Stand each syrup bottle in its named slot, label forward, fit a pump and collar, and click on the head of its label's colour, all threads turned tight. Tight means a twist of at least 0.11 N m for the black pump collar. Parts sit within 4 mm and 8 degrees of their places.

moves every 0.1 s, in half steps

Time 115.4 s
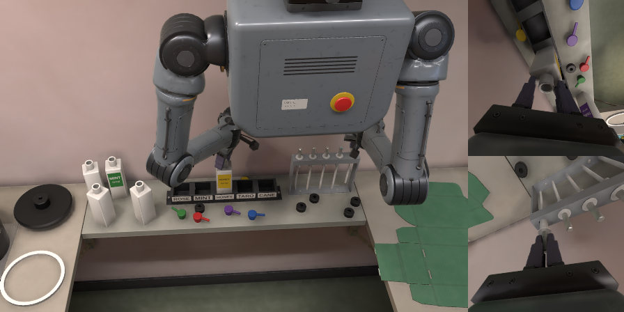C545 R606778547508589545402499519010e601707435 L491793537482598509453500412041e460713456

R500400500 L504440492500502500506
R500400500 L469444487499514498500
R500400500 L428462478496528495500
R499402498 L408478472496534495500
R495408504 L403486471497534497500
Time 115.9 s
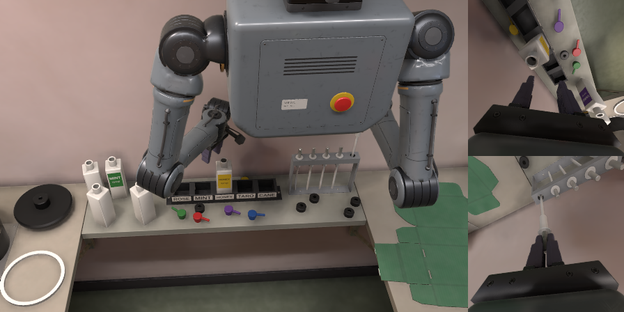C545 R606750547508589545402499519010e606706433 L478781533487599511438500422047e456711443

R461436524499488498500 L402492474497534497500
R427468541499476498500 L400494474497534497500e561496452
R403484532500472500500 L397496473495534497500
R387490514501472502500 L392496470496534499500
R387492499501472502500 L398500469496534499500
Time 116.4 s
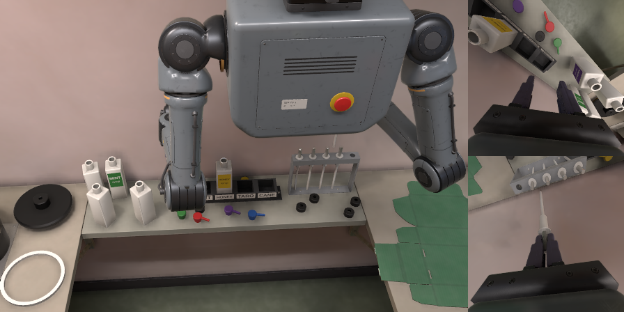C545 R585740553500589546400500500010e628707451 L451779525493599511416500446047e474710433

R386492496499470503500 L399500471495534497500
R382492490499470503500 L394498470493534498500
R383494488500470500500 L397500471494534500500
R386494485500472500500 L401502470494534500500
R384494483501472502500 L398502469496532499500
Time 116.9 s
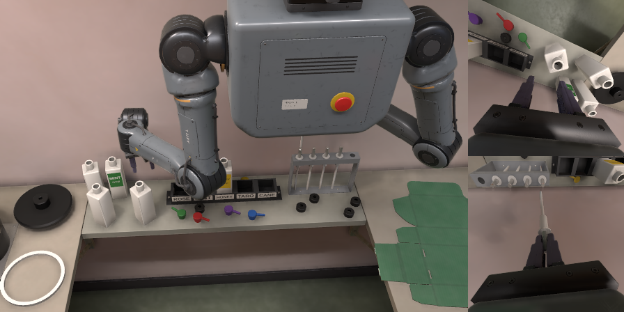C545 R555738551489589544404501473010e630708472 L424780516498600507403500477047e480714448

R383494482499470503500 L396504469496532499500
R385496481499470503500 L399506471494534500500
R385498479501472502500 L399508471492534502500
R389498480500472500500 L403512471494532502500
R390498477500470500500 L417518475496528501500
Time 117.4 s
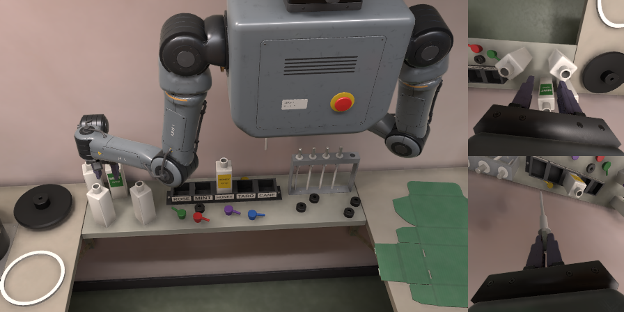C545 R524737545477589539414500448010e614712483 L396782508500600502400500508047e461713457

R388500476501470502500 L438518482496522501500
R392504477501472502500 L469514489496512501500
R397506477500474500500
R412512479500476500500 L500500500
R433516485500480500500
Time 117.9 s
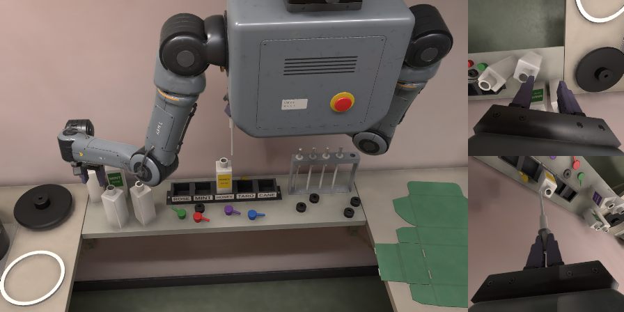C545 R495739539467589532431501428010e593713486 L388785506500600500402500519047e451711455

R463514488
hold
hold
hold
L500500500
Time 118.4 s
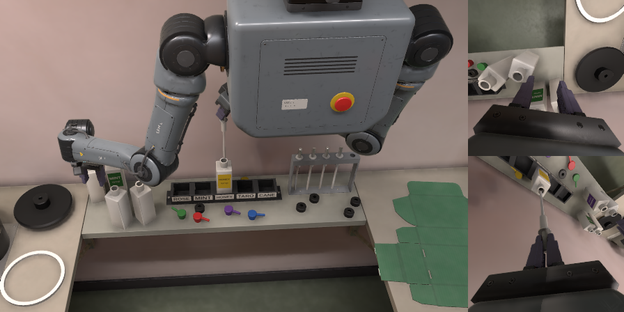C545 R490740538466589530434500425010e590712486 L388785506500600500402500519047e451711455

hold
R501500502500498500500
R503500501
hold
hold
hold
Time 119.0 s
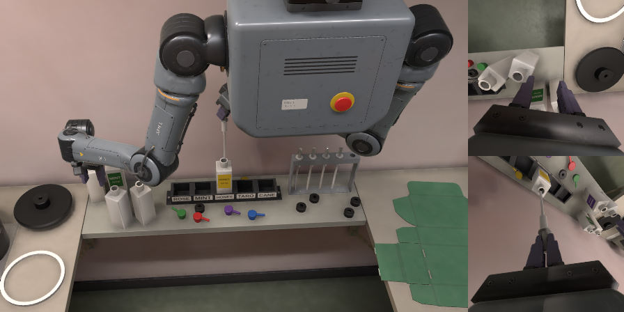C545 R491740538466589530435500424010e590712485 L388785506500600500402500519047e451711455

R498504501 L516490499
R496510499499500503500 L537482497
R497522499 L553488494
R499538498 L558500492499500498500
R502562499 L553512494
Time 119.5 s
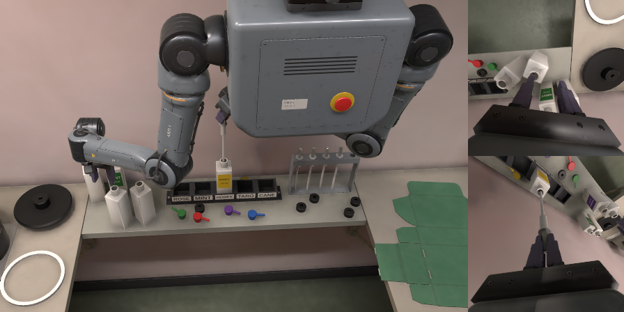C545 R490745538465589529435499424010e590713484 L398783505500600500402500519047e461713454

R500584500 L537518497
R499594498 L518512497500502500500
R500594500
R503592501
R500588500
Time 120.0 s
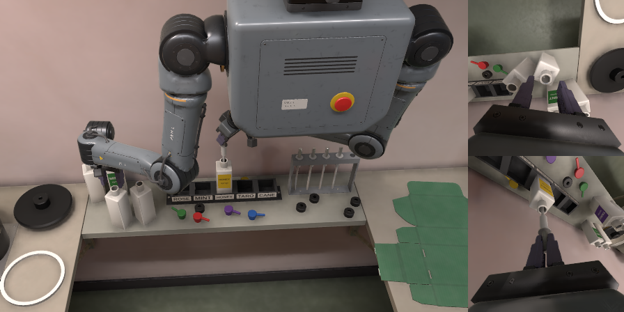C545 R490770538465589529435499424010e591713483 L403785504500600500402500520047e464713451

R499578498
R500562500
R500540500
R500522500500500500514
R500510500
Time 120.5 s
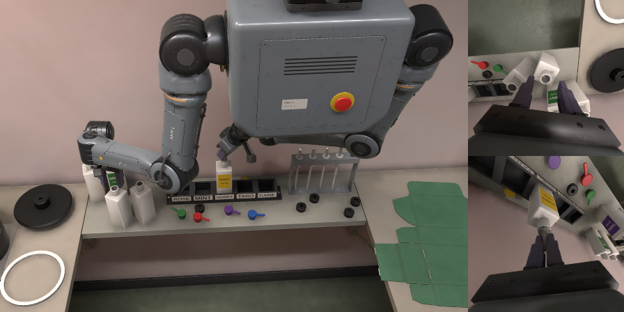C545 R490785538465589529435499424010e588713483 L403785504500600500402500520047e464713451

hold
hold
hold
hold
hold
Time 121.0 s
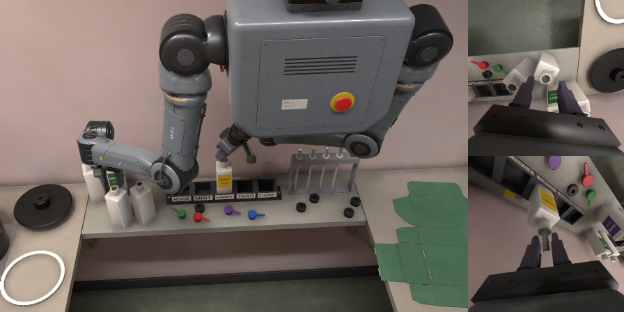C545 R490785538465589529435499424024e588713483 L403785504500600500402500520047e464713451

hold
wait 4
R501496497
R512470490
R528442483500502500500
R554432492500514500500
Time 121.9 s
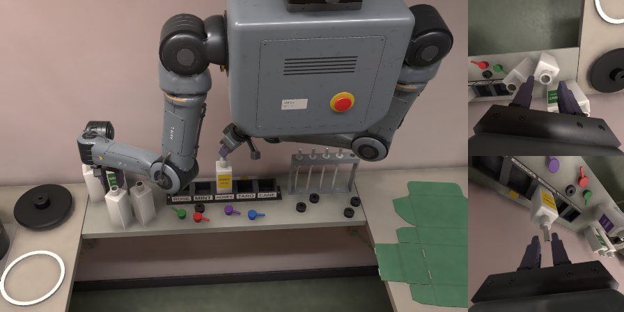C545 R495777536465589530433499426024e593713481 L403785504500600500402500520047e464713451

R576436508500526500500
R593446515500532500500
R601456517500532500500
R608464517499532498500
R608470519499534498500
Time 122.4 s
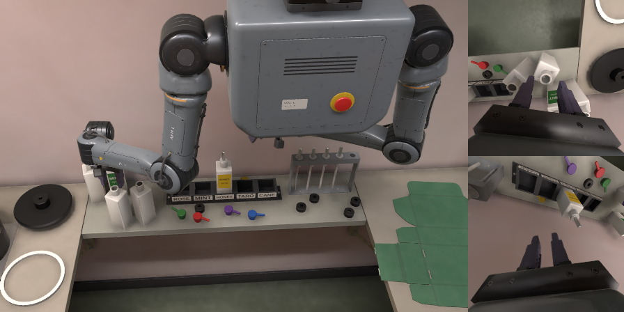C545 R521764539476589538415499448024e613713478 L403785504500600500402500520047e464713451

R608476519500534500500 L500500500
R608482517500532500500
R593496515500528500500
R568510510502522499500
R535510506
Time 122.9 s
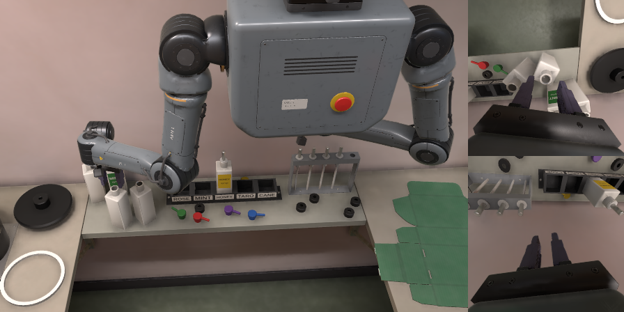C545 R545762543486589544404499471024e628709473 L403785504500600500402500520047e464713451

R512504505499504498500
hold
R498500501500500500500
hold
L500504500
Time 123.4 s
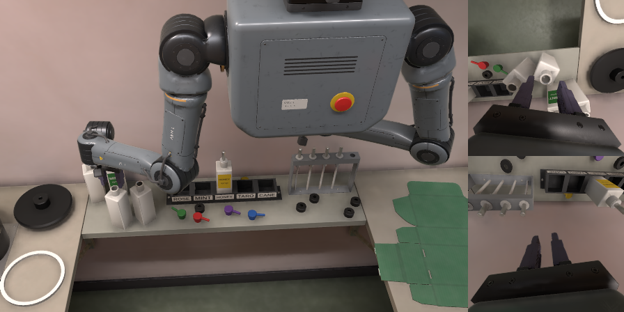C545 R545762543487589543404499472024e629708473 L403785504500600500402500520047e464713451

L500528500
L500552500500498500500
L499550498
L500534500
L502516499
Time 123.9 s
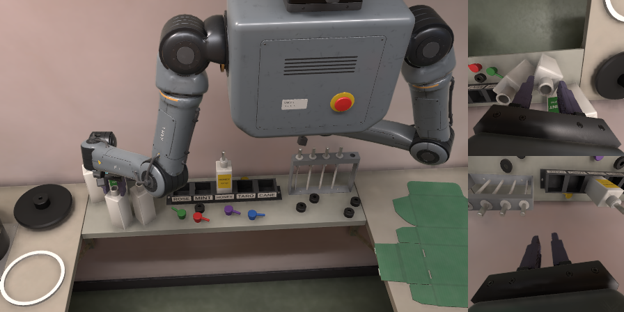C545 R545762543487589543404499472024e629708473 L403796504500600500402500519047e458712446

hold
L500500500
L500500500500500500460
L500500500500500500460
L500500500500500500460
hold
L500500500500500500464
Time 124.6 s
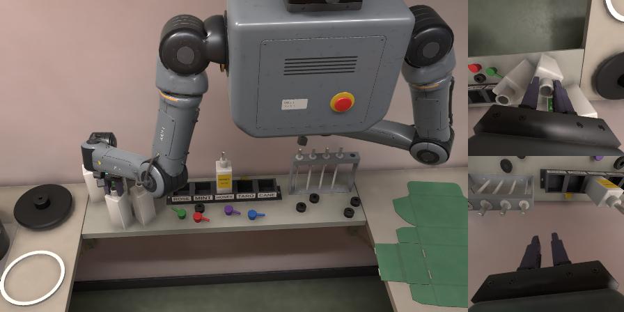C545 R545762543487589543404499472024e629708473 L403796504500600500402500519026e458711446

hold
L500496500
L501480502
L501466496
L505472456
